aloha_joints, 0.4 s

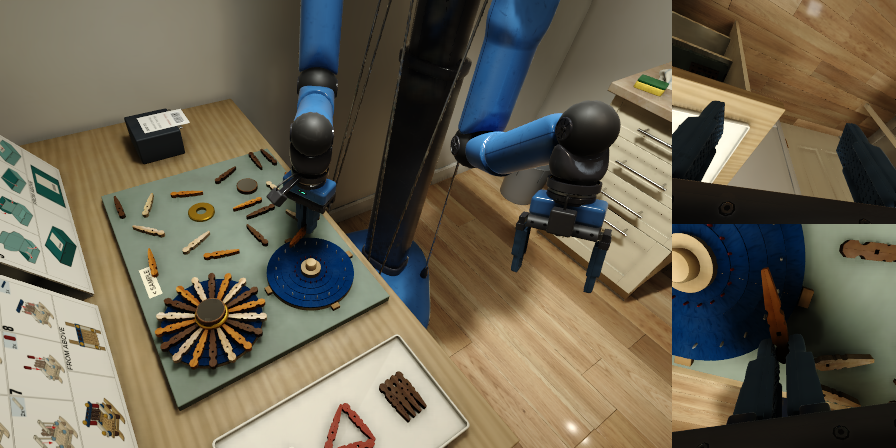R joints -37 8 102 -1 -110 -151, 398 22 64, 0 -1 -100, 14 -99 1, 11. L joints 45 -4 140 0 -112 -45, 325 461 201, 29 29 -91, -4 96 29, 94. Torso joints 723. Base. Camera 873 402 693, -59 -38 -72, -61 79 8
[0.784, -0.077, 2.451, -0.002, -1.956, -0.786, 1.00, -0.646, 0.137, 1.783, -0.009, -1.922, -2.638, 0.12, 0.723, 0.000, 0.000, 0.000]

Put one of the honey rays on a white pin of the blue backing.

[0.785, -0.077, 2.451, -0.001, -1.956, -0.786, 1.00, -0.691, 0.162, 1.750, 0.000, -1.910, -2.926, 0.00, 0.723, 0.000, 0.000, 0.000]
